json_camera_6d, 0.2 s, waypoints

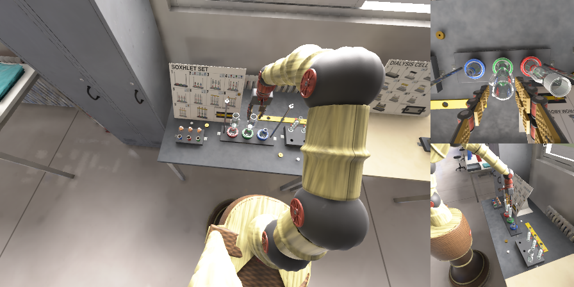R 217 -155 910, 0 41 91, -99 -9 5, 46. Base. Camera 1736, 0 -41 -91
{"arm": {"position": [0.217, -0.155, 0.910], "rotation": [-0.103, 0.908, -0.405, -0.995, -0.093, 0.046], "gripper": 0.046}, "base": [0.000, 0.000, 0.000]}

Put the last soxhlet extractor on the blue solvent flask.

{"arm": {"position": [0.237, -0.145, 0.884], "rotation": [-0.104, 0.905, -0.412, -0.995, -0.096, 0.039], "gripper": 0.046}, "base": [0.001, 0.000, 0.000]}
